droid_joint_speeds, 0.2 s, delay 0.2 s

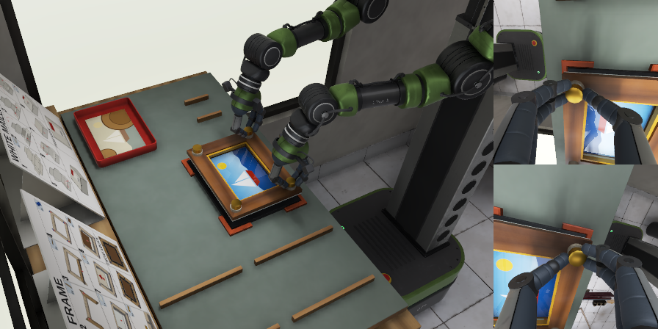R joints -7 20 68 8 -57 165, 622 -148 960, -13 -5 -99, -93 -33 14, 16, tips 0 -17 144, 12 16 146, -12 17 146. L joints -17 23 65 -8 -56 -165, 621 69 960, -14 1 -99, 99 -7 -14, 15, tips 0 17 145, 12 -14 146, -12 -17 147. Torso joints 835. Base. Camera 1182 752 1886, -37 -60 -71, -87 49 5

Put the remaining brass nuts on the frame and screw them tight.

[0.11, 0.17, -0.24, 0.88, -0.78, -2.29, 0.81, 0.000, -0.016, 0.002, 0.000, 0.015, 0.002, 0.000, 0.018, 0.002, -0.11, 0.21, -0.31, -0.93, -0.82, 2.38, 0.81, 0.000, 0.020, 0.002, 0.000, -0.018, 0.001, 0.000, -0.017, 0.002, 0.000, 0.000, 0.000, 0.00]
